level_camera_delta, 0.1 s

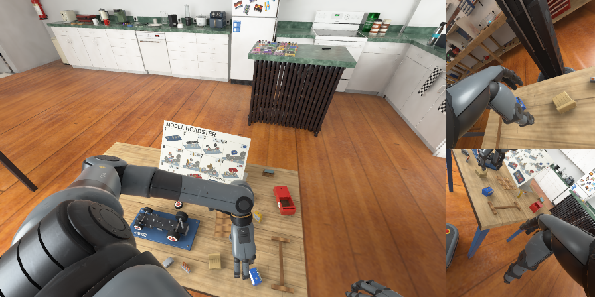R 378 642 84, 0 100 0, -38 0 93, 96, tips 17 -13 122, 29 106 123, 6 107 125, -18 107 121. L 45 660 232, -1 100 -1, -15 0 99, 72, tips 17 -2 124, 28 -91 125, 6 -91 125, -13 -40 67. Base. Head 38 41. Camera 759, 0 65 76, 100 0 0

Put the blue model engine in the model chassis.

R505501498500500499500i500500500m500500500r500500500 L546503477500485499501t500500500i500499500m500499500r500500500 B500500500
